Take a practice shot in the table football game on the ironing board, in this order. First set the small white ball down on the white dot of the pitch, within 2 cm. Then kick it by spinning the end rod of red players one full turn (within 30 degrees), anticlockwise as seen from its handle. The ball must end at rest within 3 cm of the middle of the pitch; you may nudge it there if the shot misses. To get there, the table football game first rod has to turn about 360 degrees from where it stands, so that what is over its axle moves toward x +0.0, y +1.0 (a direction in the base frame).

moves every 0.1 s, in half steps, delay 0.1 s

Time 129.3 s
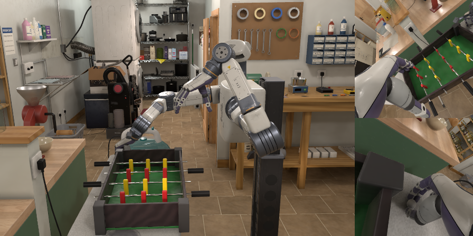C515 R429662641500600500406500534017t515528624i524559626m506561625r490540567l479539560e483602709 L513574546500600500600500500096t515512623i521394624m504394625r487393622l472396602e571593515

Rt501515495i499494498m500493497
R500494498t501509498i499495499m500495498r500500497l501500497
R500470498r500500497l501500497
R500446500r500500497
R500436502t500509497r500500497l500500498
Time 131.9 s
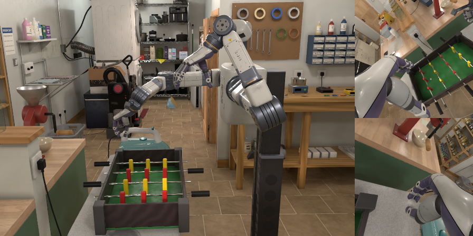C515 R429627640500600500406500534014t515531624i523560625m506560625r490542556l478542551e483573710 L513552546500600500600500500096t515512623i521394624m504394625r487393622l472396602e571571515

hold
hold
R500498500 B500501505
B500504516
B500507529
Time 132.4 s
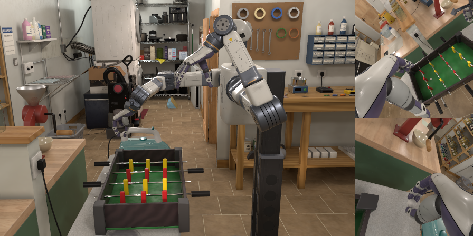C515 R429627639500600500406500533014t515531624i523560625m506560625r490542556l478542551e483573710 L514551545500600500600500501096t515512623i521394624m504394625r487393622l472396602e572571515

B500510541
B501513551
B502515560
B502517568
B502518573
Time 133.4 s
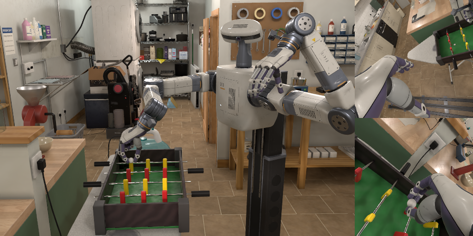C515 R454627553500600500401500487014t515531624i523560625m506560625r490542556l478542551e470573644 L572552507500600500589500546096t515512623i521394624m504394625r487393622l472396602e634571507

B508514565
B508512558
B507510547
B505507536
B503504524
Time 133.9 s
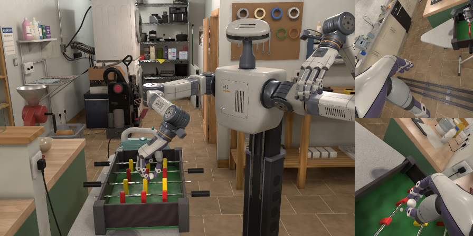C515 R474627521500600500405500468014t515531624i523560625m506560625r490542556l478542551e472573609 L599552500500600500578500563096t515512623i521394624m504394625r487393622l472396602e663571513

B502502512
hold
hold
hold
hold
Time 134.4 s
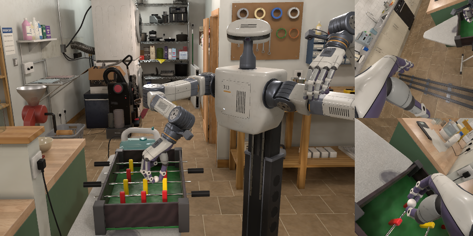C515 R479627515500600500407500463014t515531624i523560625m506560625r490542556l478542551e473573603 L604551499500600500575500566096t515512623i521394624m504394625r487393622l472396602e668571515

hold
hold
Lr500504501
Li501500500m501500500r500524499l501512505
Li502500500m502500500r501558481l505543504
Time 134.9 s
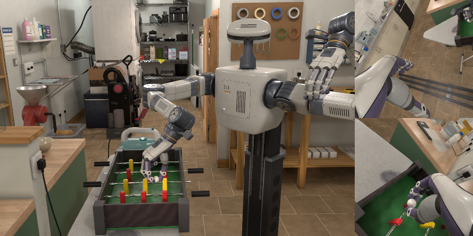C515 R479627515500600500407500463014t515531624i523560625m506560625r490542556l478542551e473573603 L604551499500600500575500566096t515512623i521394624m504394625r487394622l472396602e668571515

Li502500500r502559455l507563480
Lr502537451l505550456
Lr501511468l503522458
Lr501501489
Ll500498493
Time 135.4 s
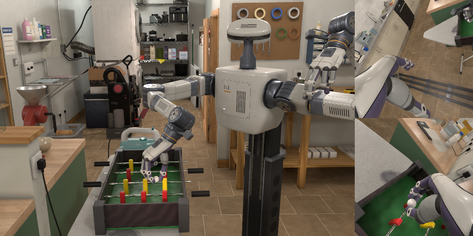C515 R479627515500600500407500463014t515531624i523560625m506560625r490542556l478542551e473573603 L604551499500600500575500566096t515512623i523394624m506394625r489460571l479463565e668571515

L496506502500504500500t500492501i500511501m500508500r500499495l500499496
R498502504500502500500 L482524507500514498500t500488501i500515501m500512500
R494504508500506500500 L463548513500526494500t500487501i501513500m500512500r500500497
R492504510500508500500 L445572518500540494500t500488500i501511500m500512500
R490506512500508500500 L433590521500552496500t500487500i500512500m500512500
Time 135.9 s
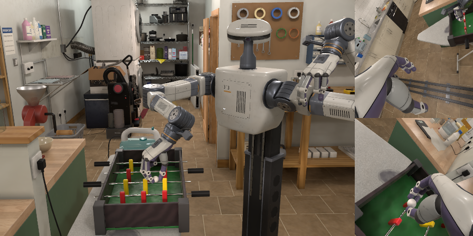C515 R479627516500600500406500465014t515531624i523560625m506560625r490542556l478542551e473573603 L601556501502600500581499559079t515501624i523409625m506405625r490460566l478461560e669573516

R489506514500510500500 L431600525498560502500t500487500i500513500m500512500
R489508516500512500500 L431602527496564508500t500488500i500510500m500512500
R487508518500514500500 L431602527493568518500t500491500i500505500m500506500e517546527
R485508519502514500500 L433602527489568526500t500498500i500503500m500505500e513550529
R485508519502516500500 L431604527485570535500t500498500m500504500
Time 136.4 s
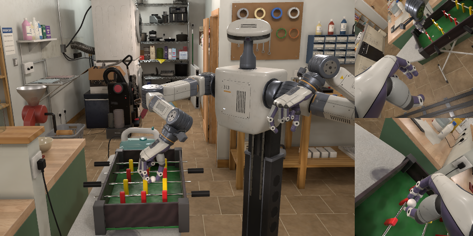C515 R475629520500600500403500476014t515531624i523560625m506560625r490542556l478542551e471574604 L581583507496600495600504504043t515482624i524425625m506422625r490460566l478461560e673580521

R485510519500516500500 L435604527480568541500t500498500i500503500m500503500r500500499l500500499
R485510519500516500500 L437604526474564549500t500499500i500501500
R485508519500514500500 L437606526470560557500t500499500i500499500
R487506518500512500500 L441602524466554561500i500499500l501500500
R489506514500510500500 L445598522465548563500i500499500r500500501
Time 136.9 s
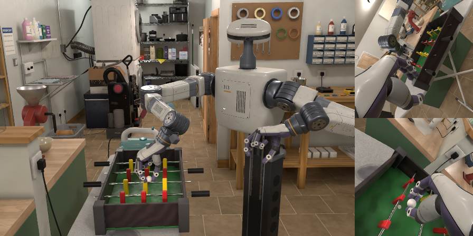C515 R472631525500600500401500489014t515531624i523560625m506560625r490542556l478542551e470575606 L563610514453588489577535447040t515481624i524426625m506426625r490460566l478461559e677593530

R492506510502508500500 L447598520463542565500
R494506510502508500500 L445598518461536567500e450634552
R494504508500506500500 L443598520461532571500e425650567
R494504506500506500500 L443594522461528573500e407644572
R496502504 L449584520463522565500
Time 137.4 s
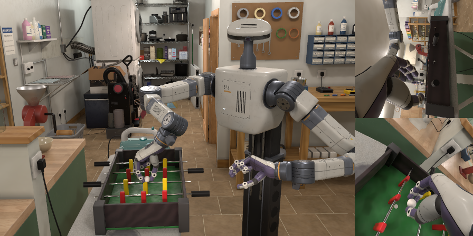C515 R470632527500600500400500496014t515531624i523560625m506560625r490542556l478542551e469576607 L547633519410542490529543414040t515481624i524426625m506426625r490460566l479461559e667622542

L455572516468516555500e404592556
L468552511476510541500e412568549
L478538509485506529500e426550539
L488520504491504516500e455528522
L496508502496502506500e484510505
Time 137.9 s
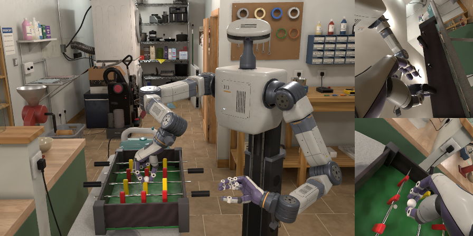C515 R469633528500600501400500497014t515531624i523560625m506560625r490542556l478542551e469576607 L538646523400501496504530405040t515481624i524426625m506426625r490460566l479461559e644645557

hold
hold
hold
R500528500 L484500497
R500558500 L468500497
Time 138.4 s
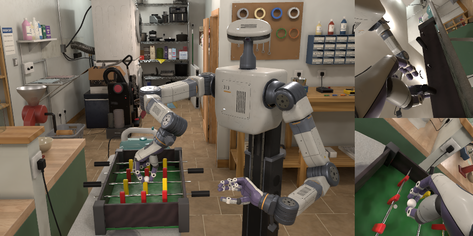C515 R469633528500600500400500497014t515531624i523560625m506560625r490542556l478542551e469576607 L538646523400500497503528404040t515481624i524426625m506426625r490460566l479461559e642646557

R500582500 L458500496
R498586500 L458500498
R500572500 L460500498
R502554500 L464500499
R500538500 L466500499
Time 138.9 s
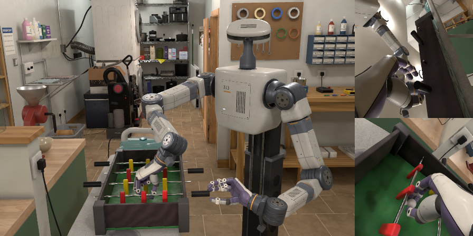C515 R469652528500600501400500497014t515531624i523560625m506560625r490542556l478542551e471585607 L527646522400500497503529404040t515481624i524426625m506426625r490460566l479461559e634648555

R500530502 L470500499
R500516500 L482500499
hold
L500500502
hold
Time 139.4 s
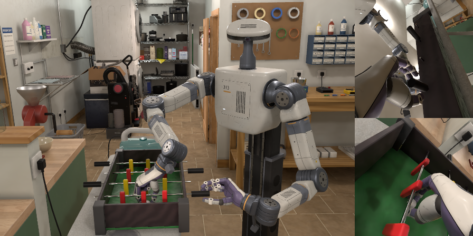C515 R469657528500600501400500497014t515531624i523560625m506560625r490542556l478542551e472588606 L522646522400500497503529404040t515481624i524426625m506426625r490460566l479461559e630649553

L500500500
Rt500504499i500498499m500497499 Lt500495500i500505500m501505500
Rt500501500i500499500m500499500
Rt500498500i500502500m500502500 Lt500495500i500505500m500505500
Rt500496500i500504500m500504500 Lt500496500i500505500m500505500
Lt500496500i500505500m500505500
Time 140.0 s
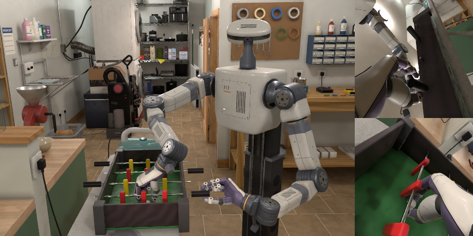C515 R469657528500600501400500497016t515529625i524561625m506561625r490542556l478542551e472588606 L522646522400500497503529404030t515476624i524431625m507431625r490460566l479461559e630649553

Rt500499500i500504500m500504500r500500501l500500501 Lt500496500i500505500m500505500
Rr500499504l500498504 Lt500495500i500505500m500505500
Ri500502500l500499503 Lt500495500i500505500m500505500
Rr500499507l501498505 Lt500495500i500501500m500506500
Rl500500503 Lt500499499i500502499m500501499
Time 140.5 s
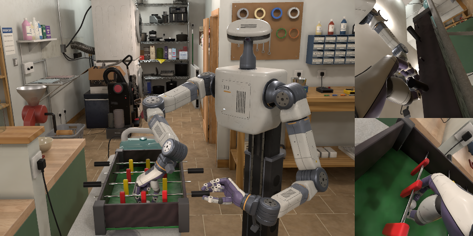C515 R469657528500600501400500497024t515527624i524566625m506566625r490541559l478540554e472588606 L522646522400500497503529404018t515470625i524437626m507437626r490460566l479461559e630649553

Rr500500504l500500503 Lt500493498i499505499m500503498r500500499
Rr500500502l500500502 Lt501487496i499508498m499506497r500500497l500500498
R500490500r500500502 Li499507498l501500497
R500472500 Li499507498m499507498r500500497
R500442500l501500501 Lr500500497l501499497
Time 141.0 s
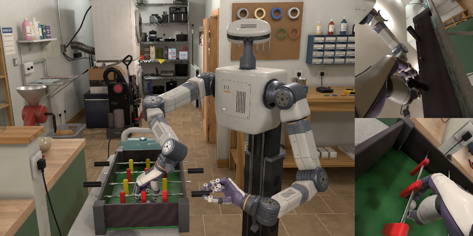C515 R469656528500600501400500497024t515527624i524566625m506566625r490540565l478540558e472588606 L522646522400500497503529404015t515469624i524439626m506439625r490460564l479461558e630649553

R500416500e486464509 Lt501487496m500507497r500500497
R500398500 Li498508497r500500497l500500498
R500388502500500500500l500499501 Lr500500497l500500498
R497392516500494500500 Lt501486496l500500498
R492408542500486500500 Lr500499497l500499498
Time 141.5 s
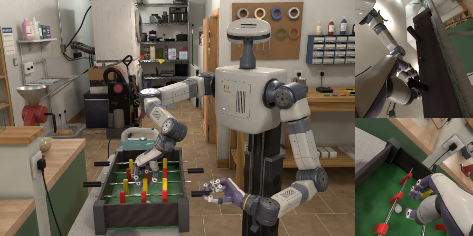C515 R469635528500600500400500497024t515527624i524566625m506566625r490540566l479539559e469578608 L522646522400500497503529404014t515468624i524439625m506439625r490460560l479461554e630649553

R487430572500476500500 Lt501485496m500507497
R484448595500468500500 Lt501484495i498510497m500508497l500499499
R482460607500464500500 Lr499499499l500499499
R484468609502462498500
R484468609502462498500 Lm500508496r499499499l500499499
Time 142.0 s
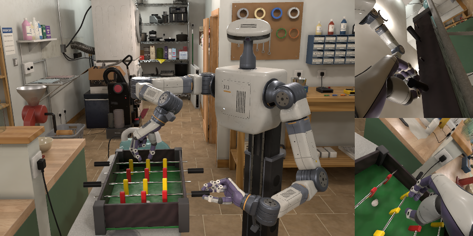C515 R466617546499600499403499475024t515527624i524566625m506566625r490540566l479539560e456567629 L522646522400500497503529404014t515468624i524439625m506439625r490459557l479459552e630649553

R484468609502464500500
R482466609500464500500
R482468609500462498500 Lr500498499
R484468603500464498500
R486472592502470500500
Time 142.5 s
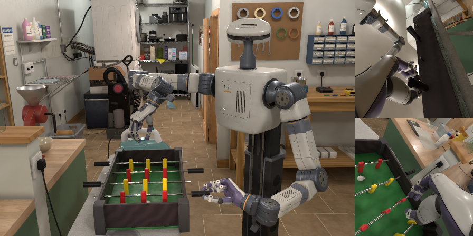C515 R462609575500600499417499444024t515527624i524566625m506566625r490540566l479539560e450564666 L522646522400500497503529404014t515468624i524439626m506439625r490458556l478458551e630649553

R489480566502478500500
R495490532
hold
R500500498500500500500
R500500498
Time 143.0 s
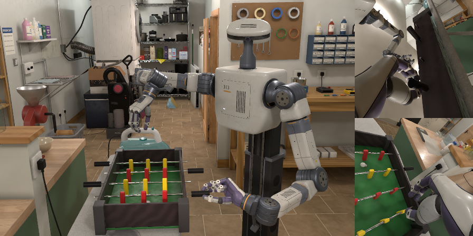C515 R460604589500600500427500432024t515527624i524566625m506566625r490540566l479539560e454564686 L522646522400500497503528404014t515468624i524439626m506439625r490457555l478458551e630649553

L500500500508500500500
L500500500548500502500
L500500500594500502500e482516543
L500500500620500505500
L500500500624498505500
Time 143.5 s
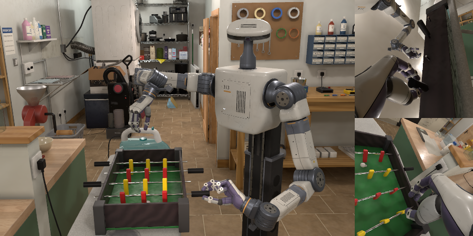C515 R460604589500600500427500432024t515527624i524566625m506566625r490540566l479539560e454564686 L522646522400500497503558418014t515468624i524439626m506439625r490457555l478458551e627651558

L500500500622498505500e493512586
L500498500622500505500
L500498500624500505500e506500594
L500498500622498505500
L500500500618498505500e504488604
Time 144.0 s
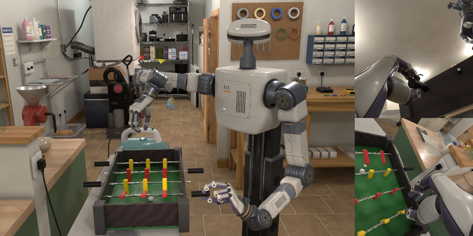C515 R460604589500600500427500432024t515527624i524566625m506566625r490540566l479539560e454564686 L522646522400500497500599515014t515469624i524439625m506440625r490457555l478458551e626653579

L500500498618498505500
L500498498616498505500e525480565
L500500498614500505500i499508497m500506498
L500500500614500503500
L500500498612500502500
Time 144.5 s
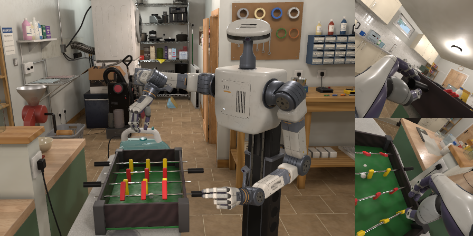C515 R460604589500600500427500432024t515527624i524566625m506566625r490540566l479539560e454564686 L522646522400500497497537593014t514469624i524440625m506440625r490457555l478458551e631649598

L500500498600498502500t504482494
L500500498586500503500e554500402
L500500498574500503500e566494350
L500500498554500500500e556486350
L500500498534500499500m499508497e537482379
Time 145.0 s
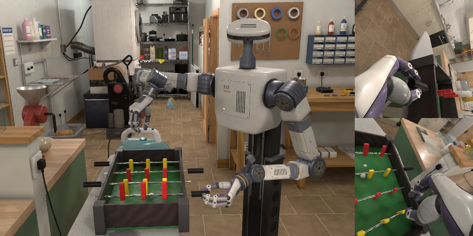C515 R460604589500600500427500432024t515527624i524566625m506566625r490540566l479539560e454564686 L522646523400499497498454589014t514468624i524440625m507439625r490457555l478458551e642648582

L500500498522500501500e526476399
L498498498520500501500e522470395
L500500498520502501500e518462387
L498500498520502501500e513452378
L498500498520502501500e505440370
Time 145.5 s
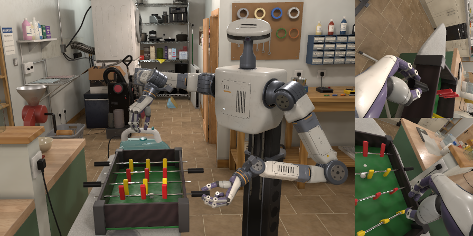C515 R460604589500600500427500432024t515527624i524566625m506566625r490540566l479539560e454564686 L522646523400500496497435576014t514468624i524439625m506439625r490457555l478458551e649642554

L496498502520502501500e493426364
L498498500520502501500e483412363
L496498504520502501500e467402367
L498498500520502501500e457392376
L496498502520502501500i498510497e452396396
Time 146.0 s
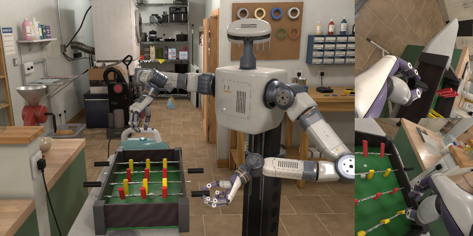C515 R460604589499600500427500432024t515527624i524566625m506566625r490540566l479539560e454564686 L522646523400499497498422563014t515468624i524439625m506439625r490457555l478458551e647623521

L498500500518500499500e451404418
L498500500516500501500e453414434
L498500500516502501500e454420446
L500500498516502501500e454422456
L500500498516502501500e459430466
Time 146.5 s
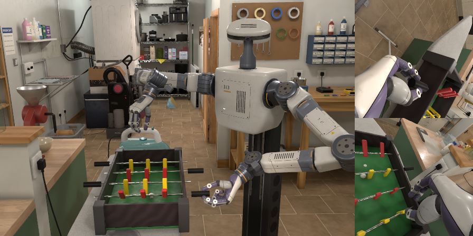C515 R460604589500600500427500432024t515527624i524566625m506566625r490540566l479539560e454564686 L522646523400499496499413550014t516468624i524439625m506439625r490457555l478458551e635599501

L500500498516500499500e461432470
L500500498516500499500e465446481
L500500496516500501500e475452485
L500500496516500501500e482460489
L500500496516500501500e486468493
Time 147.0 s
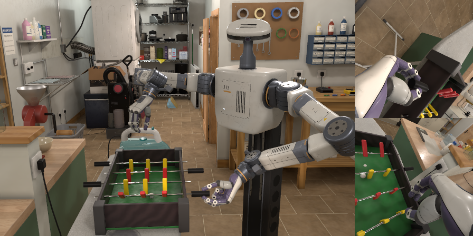C515 R460604589500600500427500432024t515527624i524566625m506566625r490540566l479539560e454564686 L522646523400500496499407536014t515468624i524439625m506439625r490457555l478458551e626584494

L500500496516500501500e494474496
L500500498516500501500e496480498
L500500498524500501500e502476498
L500502496556500502500e518464501
L500502496586500503500
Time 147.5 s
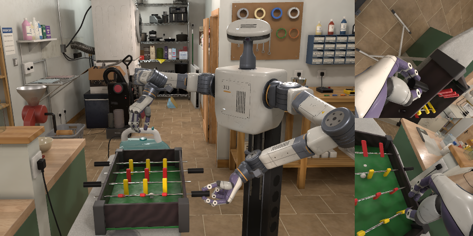C515 R460604589500600500427500432024t515527624i524566625m506566625r490540566l479539560e454564686 L522646523400500496499402522014t515468624i524439625m506439625r490457555l478458551e624576493

L500500496588500503500e556498512
L500500498572502503500
L500500498560502502500
L500502498558502502500
L500502498558500502500e543562524
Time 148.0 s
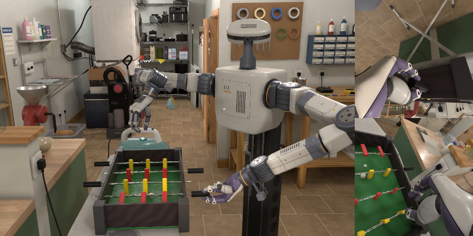C515 R460604589500600500427500432024t515527624i524566625m506566625r490540566l479539560e454564686 L522646523400500496502411455014t515468624i524439625m506439625r490457555l478458551e635577496

L502502498560500502500
L500502498560500502500
L500502498562500504500
L500502500564500505500
L500502500566500505500
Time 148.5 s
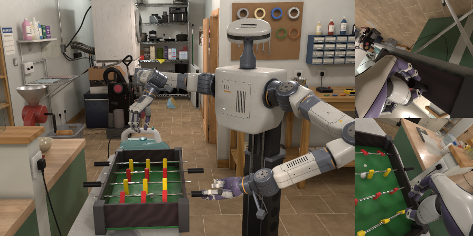C515 R460604589500600500427500432024t515527624i524566625m506566625r490540566l479539560e454564686 L522646522400501496503446416014t515468624i524439625m506440625r490457555l478458551e642591501

L500500500568500505500
L500500500580500503500
L500500500598498504500
L502502498580498505500e497612582
L502502498540498504500
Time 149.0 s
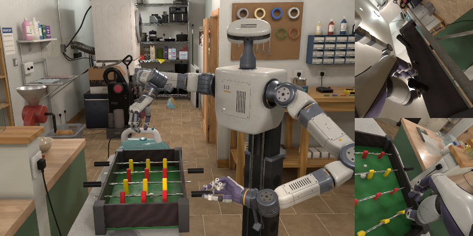C515 R460604589500600500427500432024t515527624i524566625m506566625r490540566l479539560e454564686 L522646522400501497503512401014t516468624i524439625m506440625r490457555l478458551e644616514

hold
hold
hold
Lt501484495i497510497
Lt501489497i498507498m500505498
